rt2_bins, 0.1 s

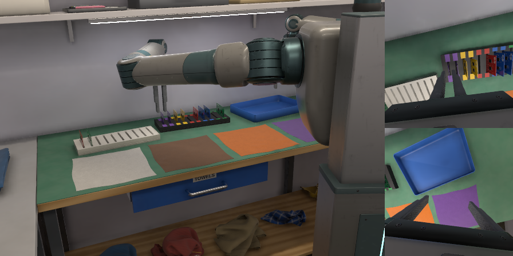R 669 28 160, 0 0 -100, 0 -100 0, 128. L 603 594 87, 0 0 -100, 34 -94 0, 20. Base. Camera -877 389 534, 94 5 -34, 4 -100 -4

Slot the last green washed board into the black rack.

0 128 128 128 128 128 128 0 125 132 132 128 128 128 216 128 128 128
